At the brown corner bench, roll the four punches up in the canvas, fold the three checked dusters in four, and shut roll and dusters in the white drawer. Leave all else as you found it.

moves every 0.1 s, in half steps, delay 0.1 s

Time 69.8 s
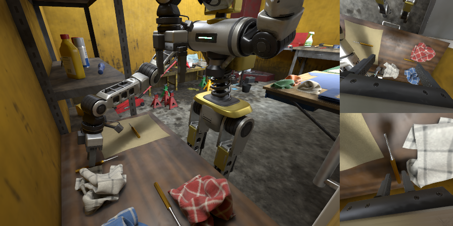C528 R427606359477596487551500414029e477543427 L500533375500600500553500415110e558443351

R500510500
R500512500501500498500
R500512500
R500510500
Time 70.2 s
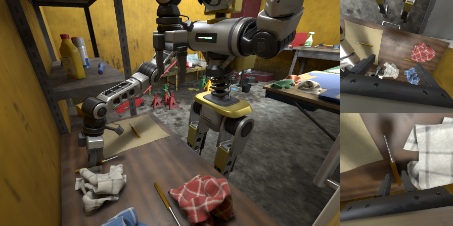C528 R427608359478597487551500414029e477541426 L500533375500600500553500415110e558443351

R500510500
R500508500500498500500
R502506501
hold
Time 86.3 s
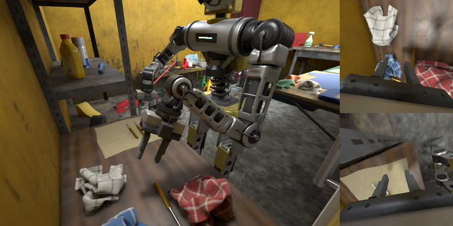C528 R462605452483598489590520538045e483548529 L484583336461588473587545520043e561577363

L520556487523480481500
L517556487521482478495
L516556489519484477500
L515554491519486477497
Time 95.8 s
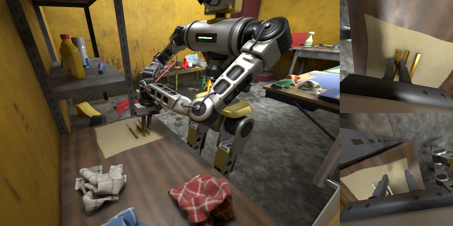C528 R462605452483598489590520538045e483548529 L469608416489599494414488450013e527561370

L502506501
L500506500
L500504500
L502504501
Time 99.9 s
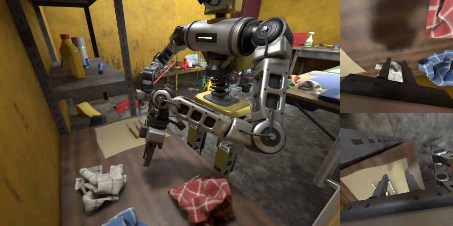C528 R462605452483598489590520538045e483548529 L479596348470593479516484403029e561566339

L500500500
hold
hold
hold
Le501508510
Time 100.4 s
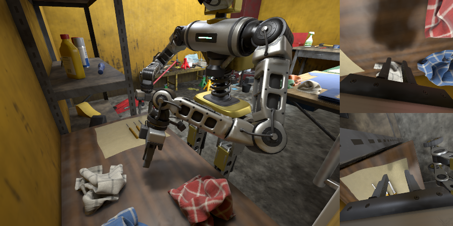C528 R462605452483598489590520538045e483548529 L479596347469593479516484403029e562565339

Le500526538
Le500540561
L500500500e496540571
Le494536574
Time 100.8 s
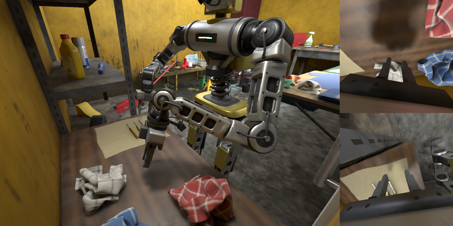C528 R462605452483598489590520538045e483548529 L479596347469593480516484403029e562570346

Le491530576
Le488526577
Le484520579
Le483512581
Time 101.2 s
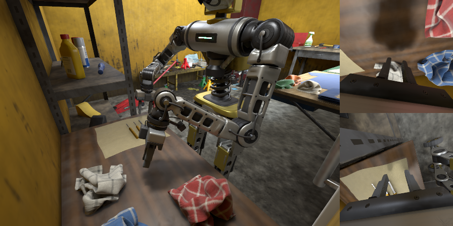C528 R462605452483598489591520538045e483548529 L479596347469593480516484403029e560577363

Le488506558
hold
hold
L500500500500498500500
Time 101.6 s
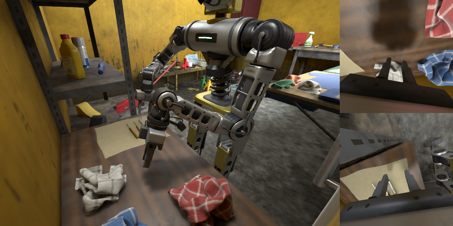C528 R462605452483598489590520538045e483548529 L479596347469593479516484403029e557579374

hold
L501500498
L510498480500498500500
L521496459502494501500
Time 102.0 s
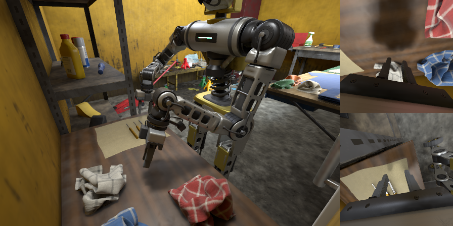C528 R462605452483598489590520538045e483548529 L479596347469593479517484403029e557579374

L532494433503490502500
L538494415505488503500
L539492409504488505500
L538494411504488505500
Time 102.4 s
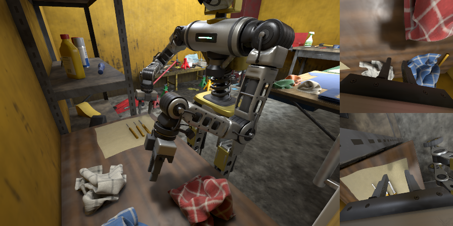C528 R462605452483598489590520538045e483548529 L487594329469593480526488404029e561578367

L536496414505486503500
L531496418505486503500
L527496422503486502500
L525496426503486502500
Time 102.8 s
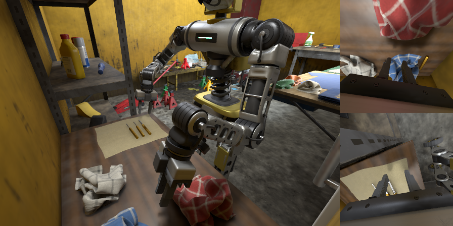C528 R462605452483598489590520538045e483548529 L495593310469593480536492407029e563576359

L520498430504488505500
L515500437504488505500
L512498442503486502500
L509498447503486502500
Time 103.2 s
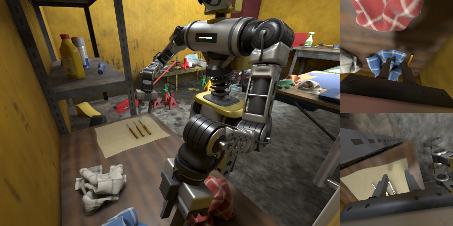C528 R462605452483598489590520538045e483548529 L498593296468593480545496411029e562574352

L503500453505486503500
L500500458505488503500
L497502463504492498500
L495508466504496493500
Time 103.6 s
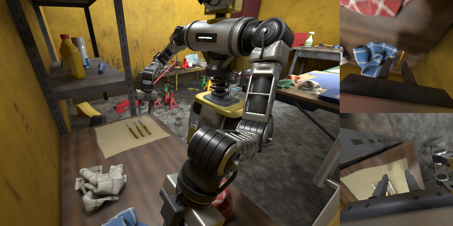C528 R462605452483598489590520538045e483548529 L498593287469593481552500415029e559570347

L494516468506498490500
L491524469507498488500
L487530471507500488500
L485532474506500490500
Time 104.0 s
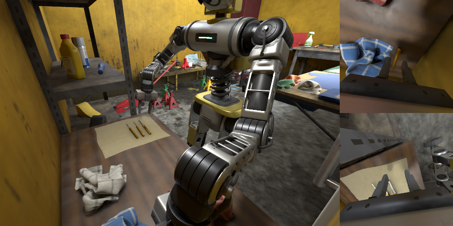C528 R462605452483598489590520538045e483548529 L497597281476596485553500415029e555566342

L485528482505500491500
L488520488503500495500
L494510494502500497500
hold
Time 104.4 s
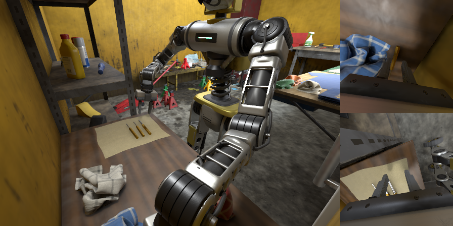C528 R462605452483598489590520538045e483548529 L494603277482598489553501415029e549559338

hold
hold
L499504502
L497510501
L498512499499500497497
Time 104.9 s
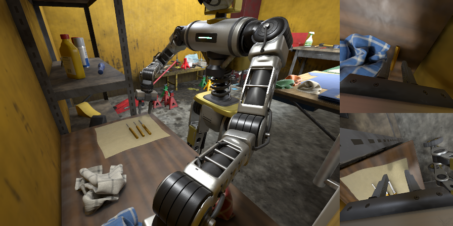C528 R462605452483598489590520538045e483548529 L494604277482598489553500415029e549559338

L498510499
L499510502
L499512502
L500512500501500498500
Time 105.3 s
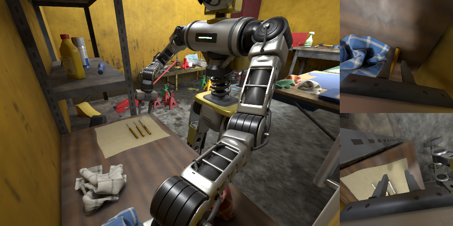C528 R462605452483598489590520538045e483548529 L494606277484598489553500415026e549559338

L498512499
L498510499
L500510500
L500510500501500498500
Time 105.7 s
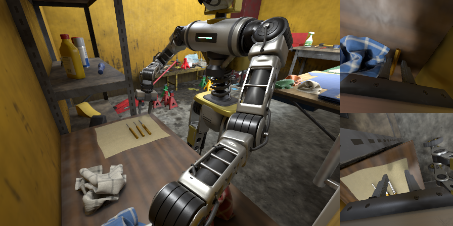C528 R462605452483598489590520538045e483548529 L493608277484598489553499415026e548559338

L498512499
L498510499
hold
hold
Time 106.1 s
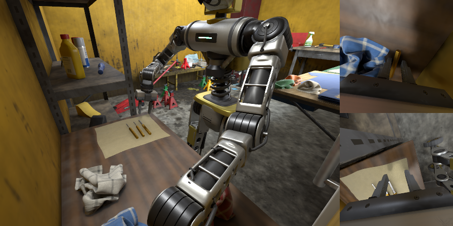C528 R462605452483598489590520538045e483548529 L493611277485598490553499415026e548558337

hold
L500500500500502500487
hold
hold
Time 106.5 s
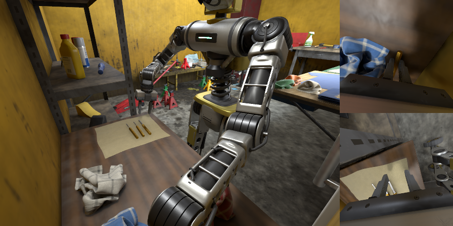C528 R462605452483598489590520538045e483548529 L493611277485598490553499415014e548559338

hold
L500500500500498500493
L500500500500498500493
L500500500500500500493
hold
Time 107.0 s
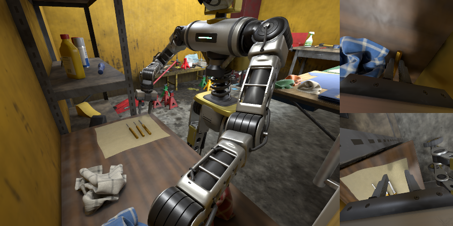C528 R462605452483598489590520538045e483548529 L493611277485598490553499415013e548559338

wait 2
L503494502
L507486504499500502500
L511476505497498505500
L516468508498498508500
L520462513498500508500
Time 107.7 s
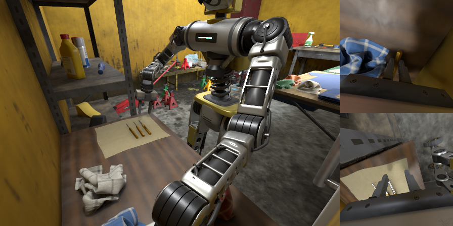C528 R462605452483598489590520538045e483548529 L495607278483598489554500416013e552562339

L523458516496502507500e522524518
L522452525494506510500
L522444537494512513500
L522440549493514515500
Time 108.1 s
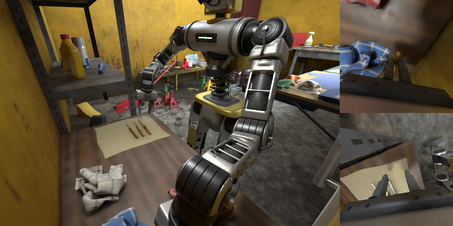C528 R462605452483598489591520538045e483548529 L499599281477596486552500414013e556566343

L517444557493516515500
L512458561493518512500
L508474564494518510500
L500490568493522507500
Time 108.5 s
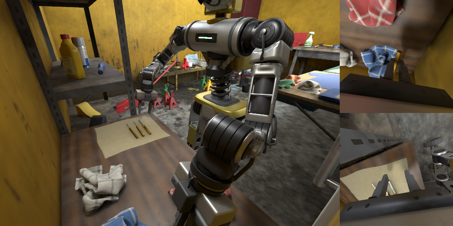C528 R462605452483598489590520538045e483548529 L503587293465592484541500409013e564572349

L494498571492528502500
L484504579492530498500
L478506585490528496500
L474506592492528498500
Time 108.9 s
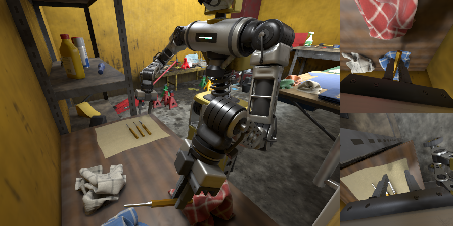C528 R462605452483598489590520538045e483548529 L502586309460590486523495403013e569577357

L468506598492530498500e503512537
L466508601492530498500e500510538
L465510603492528498500e501510536
L468510602491528499500e500508531
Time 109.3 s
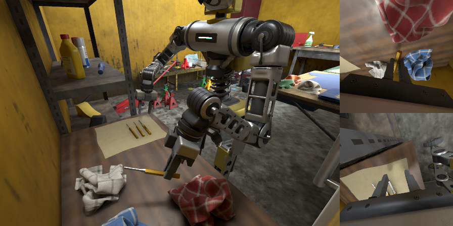C528 R462605452483598489590520538045e483548529 L495588333459591488498487401013e570580366

L468510602491530499500e498506529
L471508600492530498500
L477508599493528496500
L483512600493528496500
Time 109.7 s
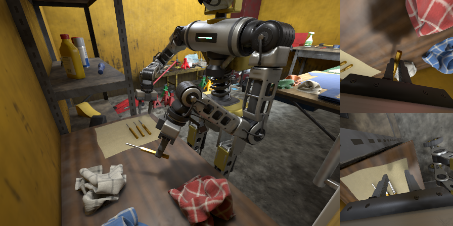C528 R462605452483598489590520538045e483548529 L489590353458590491479481404013e570581371

L486512602494530494500
L492512605495530492500
L495514607496528491500
L497516608498528492500e482498510
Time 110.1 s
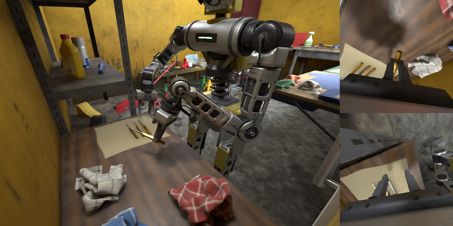C528 R462605452483598489590520538045e483548529 L486593378462592496455477413013e567581377

L498514607497530493500e473496490
L497518599495530492500e466494491
L493518595495528492500e460490496
L488518584496528491500e453488499
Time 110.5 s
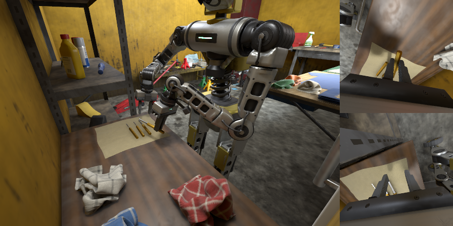C528 R462605452483598489591520538045e483548529 L485596398467594499438478425013e562580376

L484520572496528491500e454488509
L476522562501526491500e452486513
L470522552505524489500e450480502
L475524534505520489500e457482497
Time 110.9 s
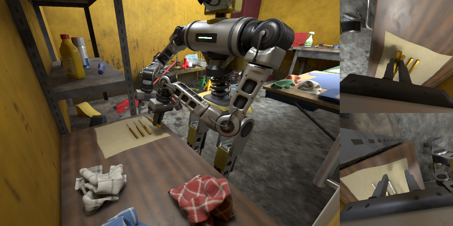C528 R462605452483598489590520538045e483548529 L481602417475597504421482441013e549576378

L481524519504516490500
L490520508503508495500
L496516500
L499510497
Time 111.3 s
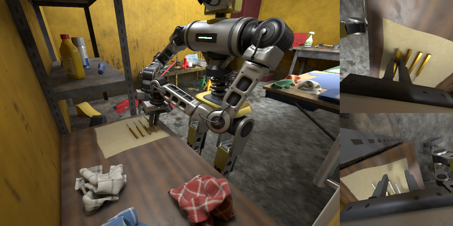C528 R462605452483598489591520538045e483548529 L477606420481598508415488449013e545575378

hold
hold
L497496498501502498500
L490492496503502495500
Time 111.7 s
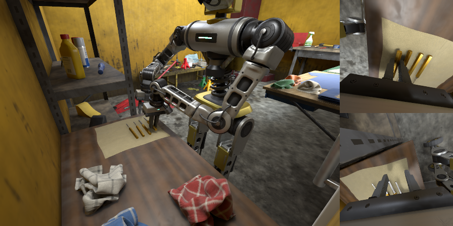C528 R462605452483598489590520538045e483548529 L477607420481598508415488449013e545575378

L485492493504502493500
L482494491503502495500
L480494487502502497500
L478496486
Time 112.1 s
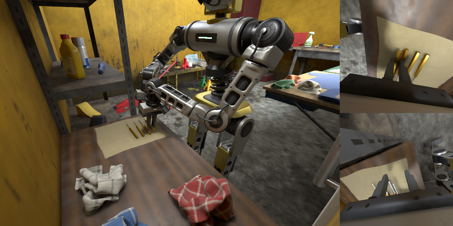C528 R462605452483598489590520538045e483548529 L474606419485598511414493450013e542573378

L476500485
L478500486
L481500488
L486500492
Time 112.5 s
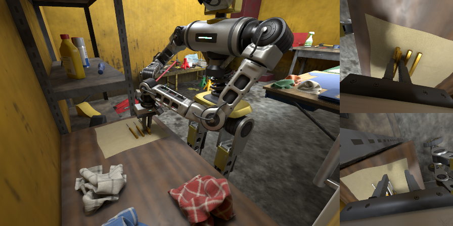C528 R462605452483598489590520538045e483548529 L469606416486598511413494450013e539571377

L493500496
hold
hold
L500500500
L500502500
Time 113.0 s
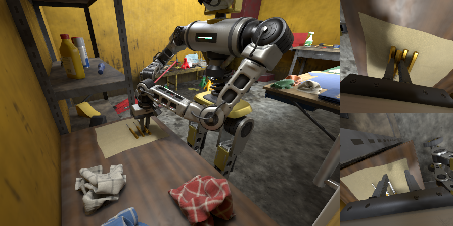C528 R462605452483598489590520538045e483548529 L467606415486598511413493450013e537570377

L500504500
L500506500501500503500
L500506500
L500504500
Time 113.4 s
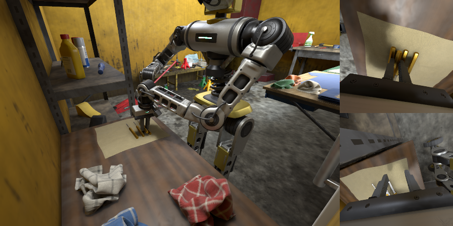C528 R462605452483598489590520538045e483548529 L467607415485598512414493450013e538571377

L500504500
hold
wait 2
L500502500500500500510
L500500500500500500506
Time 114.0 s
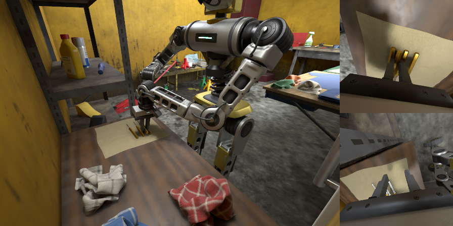C528 R462605452483598489590520538045e483548529 L467608415485598512414493450013e538571377

hold
hold
L500500500500500500510
hold
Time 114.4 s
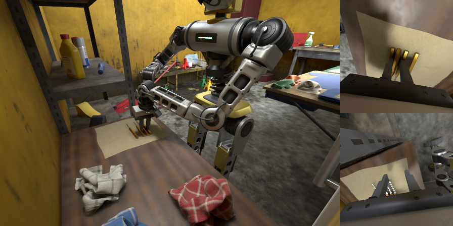C528 R462605452483598489590520538045e483548529 L467607415485598512414493450019e538571377

L500498500498500499527
L500494500498500496500
L496492502496498495526
L491492504494498494500
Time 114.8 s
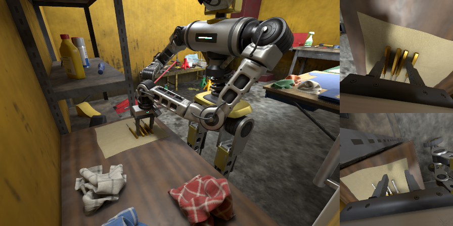C528 R462605452483598489590520538045e483548529 L467607415486598511413493450057e537570377

L486490503495500492527
L482488506495500492500
L482488506494500494500e467476508
L488492504
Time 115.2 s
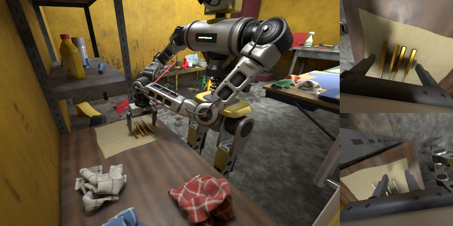C528 R462605452483598489590520538045e483548529 L464604416492599506413496450110e530565380

hold
hold
hold
L499506502501500498500
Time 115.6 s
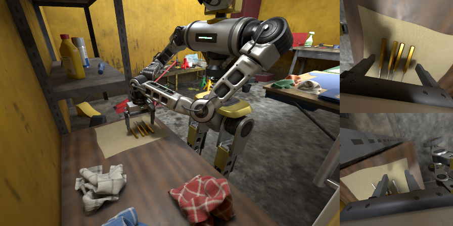C528 R462605452483598489590520538045e483548529 L463604416493600505413496450110e529565380

L500510504e495496497
L499510506501500498500e494494494
L500510504502500497500e496496495
L500510504e496496495
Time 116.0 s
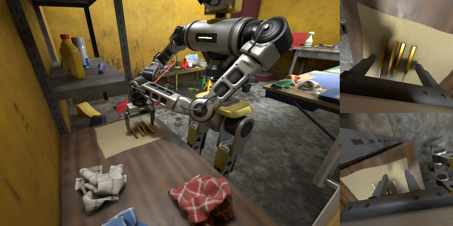C528 R462605452483598489590520538045e483548529 L463606417495600506413499450110e528564379

L499510502503500499500e498498496
L498512499e501500498
L500512500
L500510500
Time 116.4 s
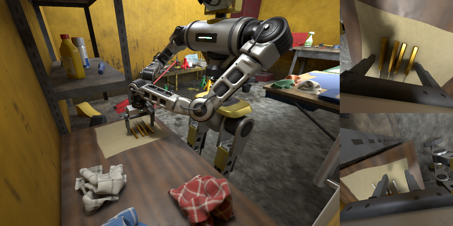C528 R462605452483598489590520538045e483548529 L463608417495600508413500450110e528564379

L500510500
L501510498
hold
L500502500
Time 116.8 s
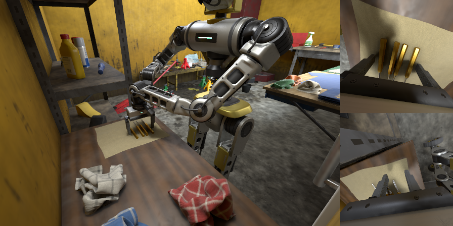C528 R462605452483598489590520538045e483548529 L463610417495600508413500450110e529564379

hold
hold
L500500500500500500494
hold
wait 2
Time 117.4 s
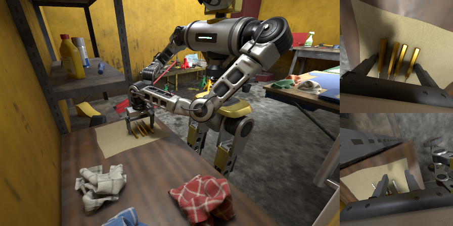C528 R462605452483598489590520538045e483548529 L463610417495600508413500450104e529564379

L500500500500500500493
hold
L500500500500500500494
hold
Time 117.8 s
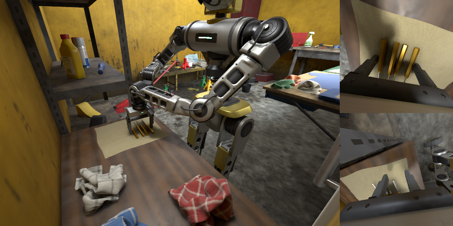C528 R462605452483598489590520538045e483548529 L463610417495600508413500450091e529564379

L500500500500500500493
hold
L500500500498500499494
hold
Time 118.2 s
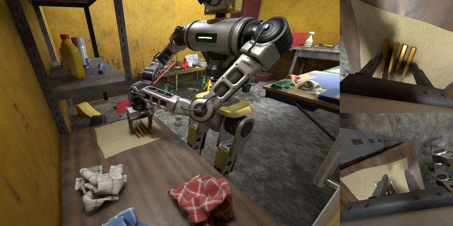C528 R462605452483598489590520538045e483548529 L463610417495600508413500450084e529564379

hold
L500500500499500502494
hold
L500500500
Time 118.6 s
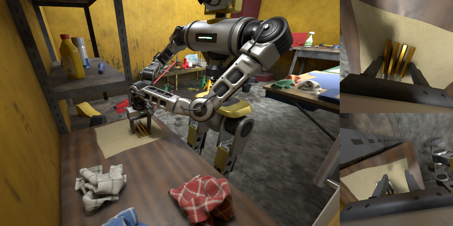C528 R462605452483598489590520538045e483548529 L463610417495600506413499450072e529564379

hold
L500500500500500500493
hold
hold
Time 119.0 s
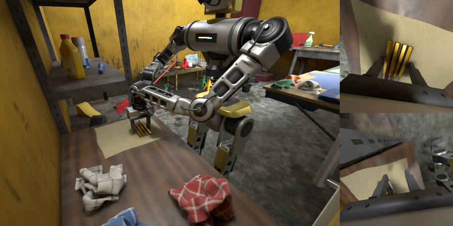C528 R462605452483598489590520538045e483548529 L463610417495600506413499450065e529564379

hold
L500500500500500500494
hold
hold
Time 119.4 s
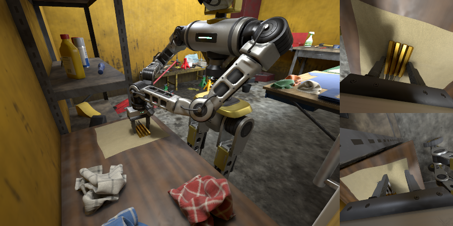C528 R462605452483598489590520538045e483548529 L463610417495600506413499450059e529564379

hold
hold
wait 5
Re511512497
Re530532493
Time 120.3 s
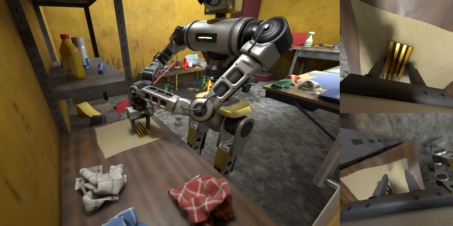C528 R462605452483598489590520538045e483548529 L463610417495600506413499450059e529564379

R500500500e547546489
Re555552482
Re559554477
Re560552471
